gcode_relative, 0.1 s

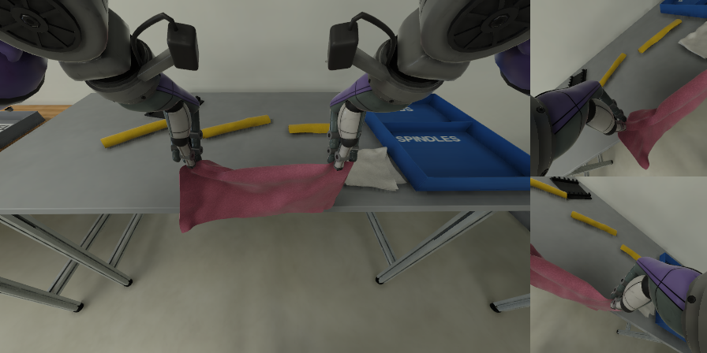R 431 -119 1034, -14 0 -99, 99 1 -14, 0, tips 14 35 126, 22 48 125, 4 48 126, -13 47 122. L 432 122 1033, -14 0 -99, -99 3 14, 0, tips 15 -38 125, 22 -49 125, 4 -48 125, -12 -47 121. Base. Head 0 46. Camera 188 0 1238, 70 0 -72, 0 -100 0

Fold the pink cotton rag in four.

T1 G91 G1 X0.0 Y0.0 Z0.0 A0.0 B0.0 C0.0 S0.6
